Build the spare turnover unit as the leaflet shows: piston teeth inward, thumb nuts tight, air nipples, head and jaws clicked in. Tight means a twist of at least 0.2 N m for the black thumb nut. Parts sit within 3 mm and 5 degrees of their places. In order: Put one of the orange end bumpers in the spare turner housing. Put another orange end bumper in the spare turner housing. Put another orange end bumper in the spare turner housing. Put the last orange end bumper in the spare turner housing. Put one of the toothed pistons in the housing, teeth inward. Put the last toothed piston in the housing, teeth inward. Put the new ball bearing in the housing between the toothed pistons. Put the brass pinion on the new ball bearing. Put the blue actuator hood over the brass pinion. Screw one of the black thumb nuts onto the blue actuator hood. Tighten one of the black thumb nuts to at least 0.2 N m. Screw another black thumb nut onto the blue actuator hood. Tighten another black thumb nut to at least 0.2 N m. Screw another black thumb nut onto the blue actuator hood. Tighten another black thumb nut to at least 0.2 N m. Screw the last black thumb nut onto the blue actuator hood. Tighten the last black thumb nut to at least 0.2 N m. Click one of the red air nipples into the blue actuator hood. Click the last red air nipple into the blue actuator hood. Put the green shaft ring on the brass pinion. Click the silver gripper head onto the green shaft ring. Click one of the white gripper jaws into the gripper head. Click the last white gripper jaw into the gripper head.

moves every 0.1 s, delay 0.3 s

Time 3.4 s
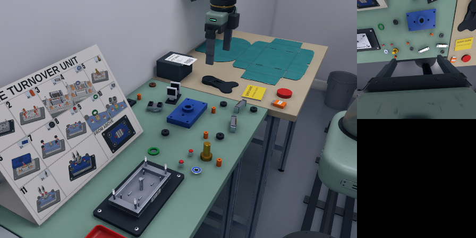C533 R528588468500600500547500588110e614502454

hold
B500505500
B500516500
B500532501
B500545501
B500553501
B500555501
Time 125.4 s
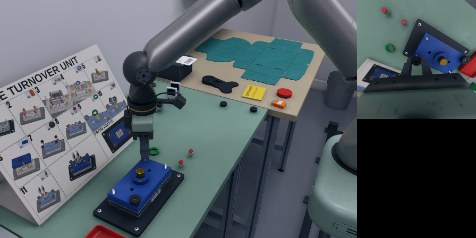C533 R480631412500600500507500400024e556527431

R501507500e497505506
R501505500
hold
hold
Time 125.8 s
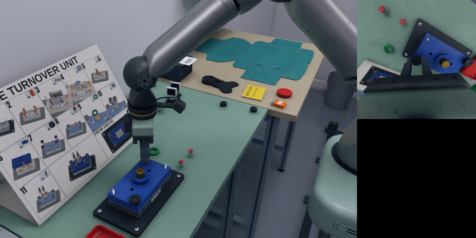C533 R480635412500600500507500400024e554529433

R500501500500523500500
R500501500500546500500
R500502500500555500500
R500502500500555500500
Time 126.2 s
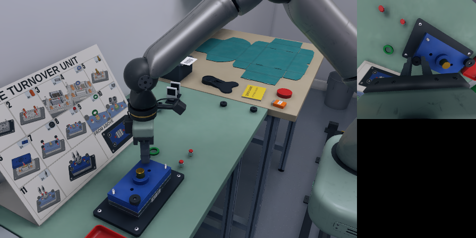C533 R480635412500600500502500400024e554530434

R500502500500555500500
R500502500500555500500
R500502500500555500500
R500502500500555500500
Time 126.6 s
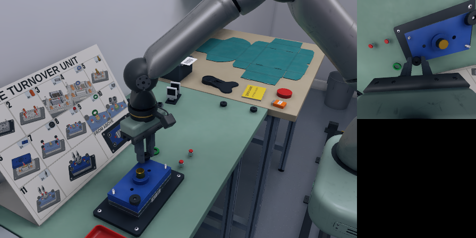C533 R480635412500600500436500423024e554528427

R500502501500555500500
R501502501500555500500e500498480
R501502501500555500500
R501502501500555500500
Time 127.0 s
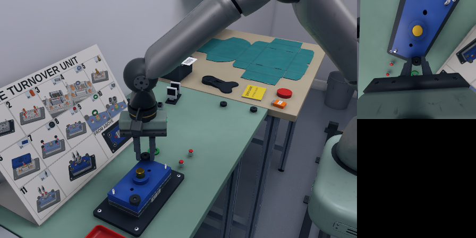C533 R480635412500600500400500506024e555526420

R501502501500555500500
R501502500500555500500
R501502500500556500500
R501502500500555499500
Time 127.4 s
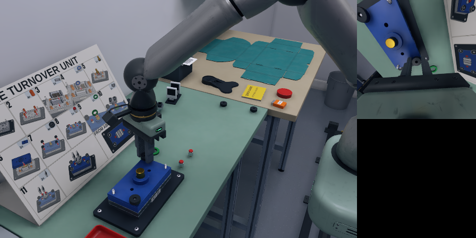C533 R480635412499600500438500578024e555526412

R501502500500555499500
R501502500500555500500e499504478
R501502500500555500500
R501502500500555499500
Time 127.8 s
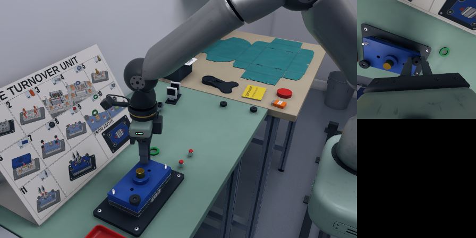C533 R480635412499600500517500599024e555526405

R501502500500555500500
R501502500500555500500
R501502500500555500500
R501502500500555500500
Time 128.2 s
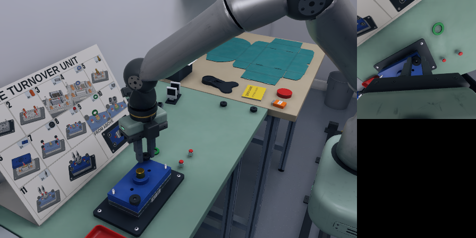C533 R480635412500600500584500554024e554528396

R501502500500555500500
R501502500500556500500
R500502500500556500500e497512479
R500502500500555500500
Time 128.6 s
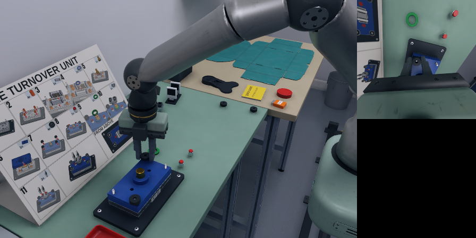C533 R480636412500600500596500474024e554530389

R500502500500554500500
R500502500500555500500
R500502500500555500500
R500502500500551500500
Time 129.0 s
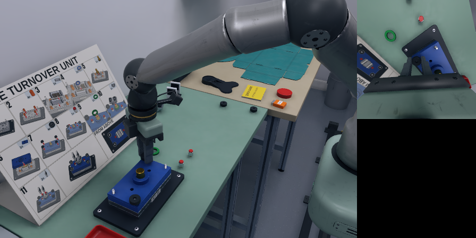C533 R480636412500600500545500410024e554535381

R500502500500532500500
hold
R500502500500502500500
hold
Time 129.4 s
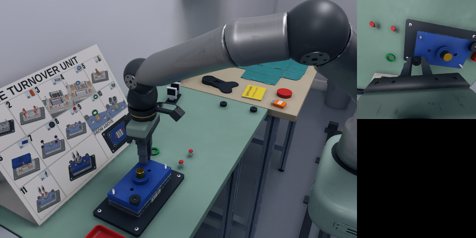C533 R480636412500600500470500405024e553539374

hold
R500502500500499500514
R500502500500499500511
hold
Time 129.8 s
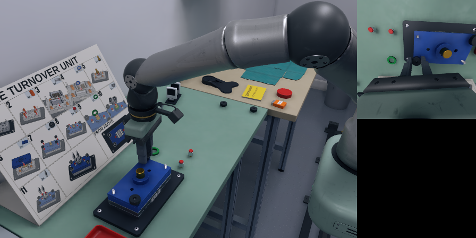C533 R480636412500600500465500406024e553540373

hold
R500500500500496500500
R500500500500475500500e500497505
R500499500500453500500
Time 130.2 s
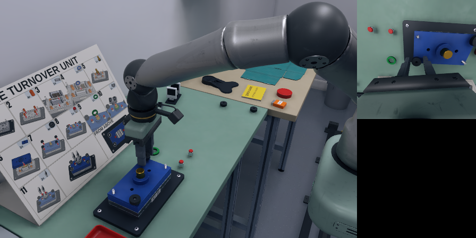C533 R480636412500600500466500406035e553540373

R500499500500444500500
R500500501500442500500
R500500500500441499500
R500499500500442500500
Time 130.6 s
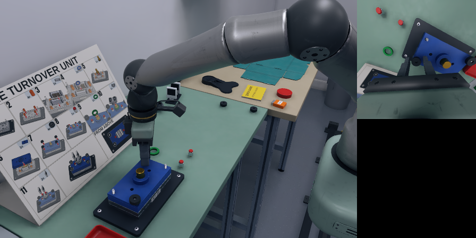C533 R480636412500600500513500401035e553538376

R500500500500442500500
R500500500500442500500e501492516
R500500500500442500500
R501500500500441499500
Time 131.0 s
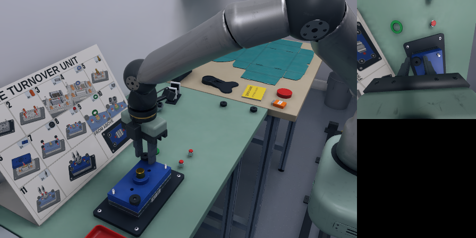C533 R480636412500600501579500439035e554533384

R500500500500442499500
R499500500499442500500
R500500500499442500500
R500499500500442500500
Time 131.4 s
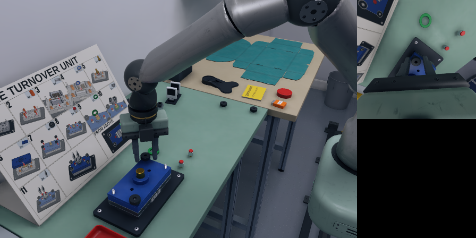C533 R480636412500600501594500533035e554529392

R500500500500441500500e501497515
R500500500500442500500
R500500500500442500500
R500500500500442500500
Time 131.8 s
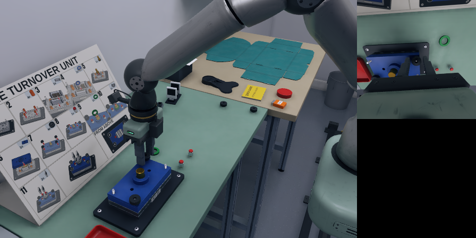C533 R480636412500600500544500590035e555527401

R500500500500442500500
R500500500500442500500
R500500500500442500500
R500500500500442500500
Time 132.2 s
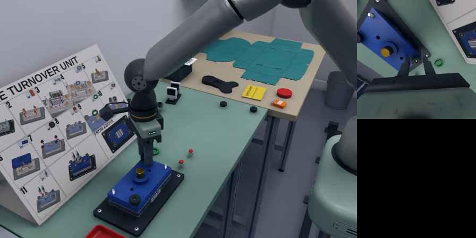C533 R480636412500600500448500585035e555526409

R500500500500442500500
R500500500500442500500
R500500500500442500500e500502516
R500500500500442500500
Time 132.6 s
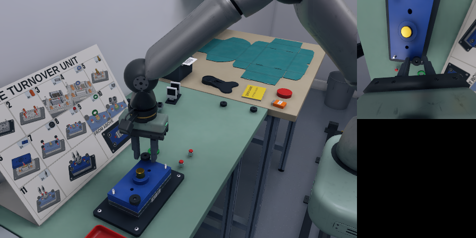C533 R480636412500600500401500514035e555526417

R500500500500442500500
R500500500500442500500
R500500500500442500500
R500500500500446500500
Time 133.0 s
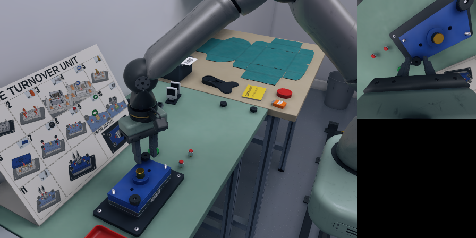C533 R480636412500600500427500431035e554527425

R500500500499466500500
R500500500500488500465
hold
hold
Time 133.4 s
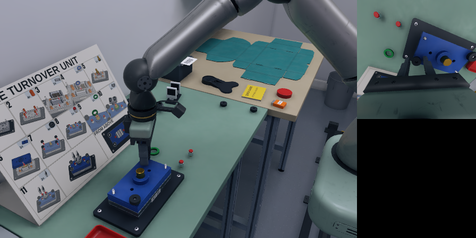C533 R480636412500600500494500400035e554530433

hold
hold
hold
R500500500500522500500
R500500500500544500500
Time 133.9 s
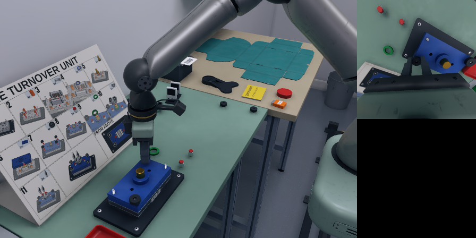C533 R480636412500600500505500400022e554530434

R500500500500552500500e501494480
R500500500500552500500
R500500500500552500500
R500500500500552500500
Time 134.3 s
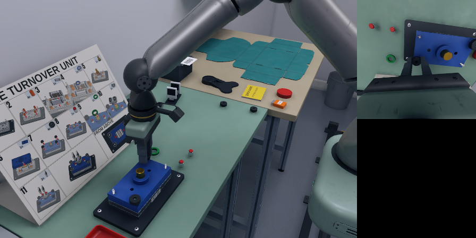C533 R480636412500600500463500407022e554529431

R500500500500552500500
R500500500500552500500
R500500500500552500500
R501500500500552500500
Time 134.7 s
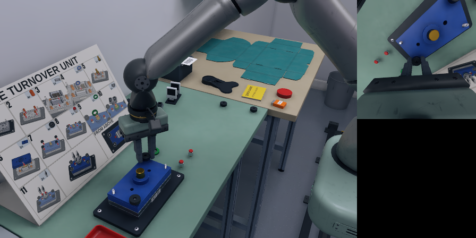C533 R480636412500600500408500462022e554527424

R501500500500552500500
R501500500500552499500
R501500500500552499500e499500480
R501500500500552500500
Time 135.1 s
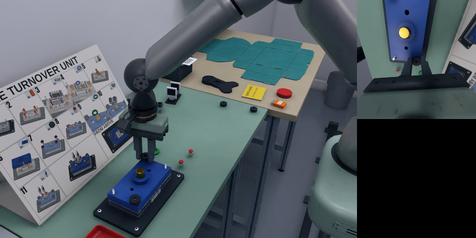C533 R480636412499600500408500539022e555526417

R501500500500552500500
R501500500500552499500
R501500500500551499500
R501500500500551500500
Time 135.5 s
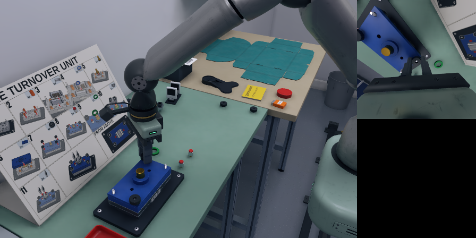C533 R480636412499600500463500593022e555526409

R501500500500552500500
R501500500500552500500
R501500500500552500500
R501500500500552500500e499506480
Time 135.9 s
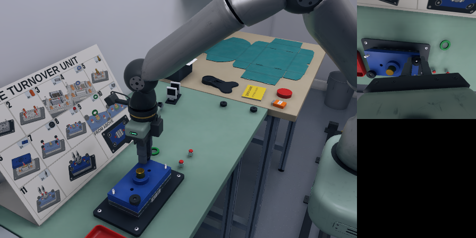C533 R480636412499600500540500592022e555527402

R501500500500552500500
R501500500500552500500
R501501500500552500500
R501501500500552500500
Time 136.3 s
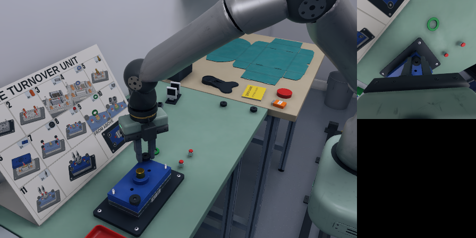C533 R480636412500600500593500536022e554529394

R501501500500552500500
R501501500500552500500
R500501500500552500500
R500501500500552499500e497513481
